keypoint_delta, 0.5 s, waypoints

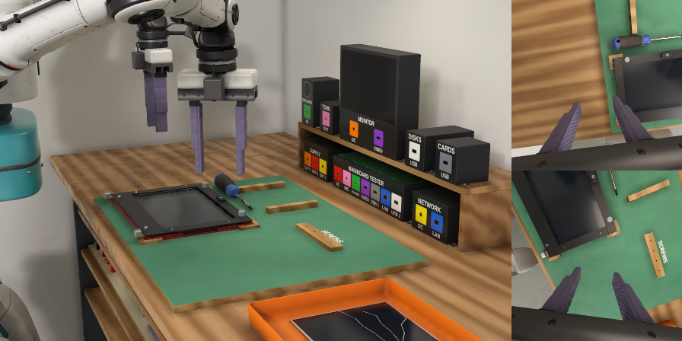R -67 336 1314, 0 100 0, 99 0 -13, 60. L -222 334 1692, 0 100 0, 38 0 -92, 60. Base. Camera 489, 0 25 97, 100 2 0

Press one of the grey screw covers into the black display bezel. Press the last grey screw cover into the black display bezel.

done
